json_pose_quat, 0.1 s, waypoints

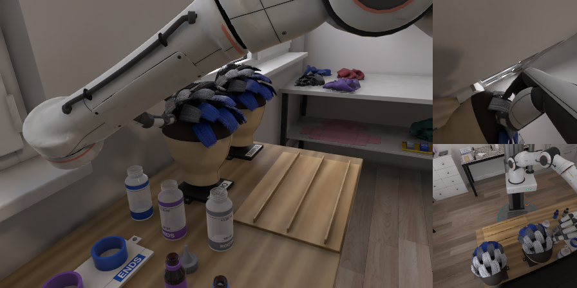R 777 134 263, 11 -86 -51, 59 -36 73, 21, tips 21 36 176, 21 93 178, 9 64 89, -14 61 80, -31 59 73. Base. Camera 220 517 449, 66 -64 -39, -71 -71 -4
{"arm": {"position": [0.777, 0.134, 0.263], "rotation": [0.485, 0.816, 0.295, -0.111], "gripper": 0.021, "thumb": [0.021, 0.036, 0.176], "index": [0.021, 0.093, 0.178], "middle": [0.009, 0.064, 0.089], "ring": [-0.014, 0.061, 0.080], "little": [-0.031, 0.059, 0.073]}, "base": [0.000, 0.000, 0.000]}

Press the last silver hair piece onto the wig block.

{"arm": {"position": [0.777, 0.148, 0.273], "rotation": [0.486, 0.816, 0.294, -0.112], "gripper": 0.022, "ring": [-0.015, 0.061, 0.079], "little": [-0.030, 0.059, 0.073]}, "base": [0.000, 0.000, 0.001]}
